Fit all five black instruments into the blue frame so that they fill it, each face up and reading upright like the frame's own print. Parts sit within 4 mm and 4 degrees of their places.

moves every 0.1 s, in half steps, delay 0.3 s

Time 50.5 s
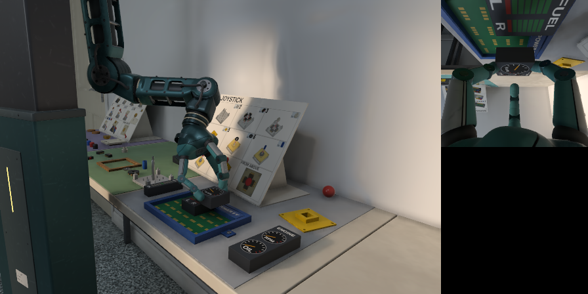C513 R499561408541577451591468526052t500463653i534520653m477513650e428501453

R500520500i487495497
R500520500i487495497
R500520500i487495497
R500518500i487495497
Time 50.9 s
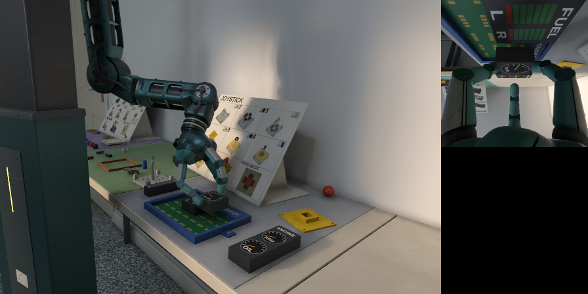C513 R499565408541577451591468526052t500463653i534520653m477513650e427502453

R500516503i487495497
R499514506i487495497
R498510504i487495497
Ri487495497
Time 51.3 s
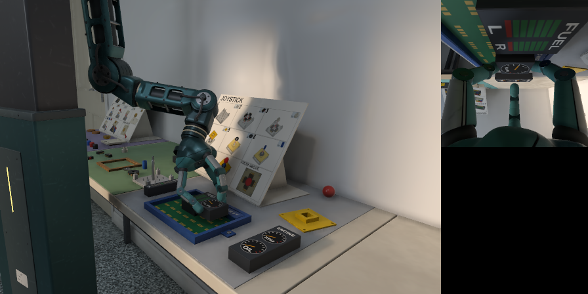C513 R499569408541577451591468526052t500463653i534520653m477513650e428501453

R500502500i487495497
Ri487495497
Ri487495497
Ri487495497
Ri487495497
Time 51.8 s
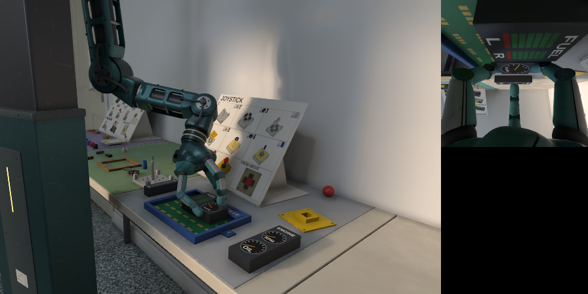C513 R498571408541577451591467526052t500462653i534520652m477513650e429501452

Ri487495497
Rt500507499i490496498
R500500500t500502499i497499499
Rt500499500i501500500
R500498500t500499500i501501500m499501500
Rt500499500i502501500m498501500
Rt500498500i502501500m497502500
Rt500495500i505503500m492504501
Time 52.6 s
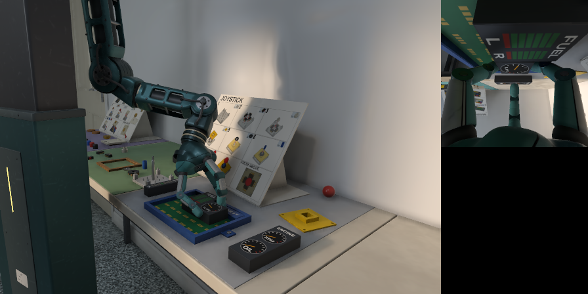C513 R498571408541577451591468526054t500460653i535520652m477513650e429501452

Rt500492500i509505500m486508502
R502498499t500495500i510505500m487507502
R502498499i509505500m491505502
R503498498i508504500m495503501
